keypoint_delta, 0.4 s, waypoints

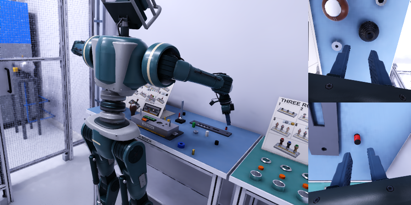R 501 487 1240, 30 95 -11, 34 0 94, 28. L -183 417 1376, 1 100 -1, -76 0 -65, 33. Base. Camera 540, 2 30 95, 100 -8 0

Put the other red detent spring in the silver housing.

R493525502 L500500500
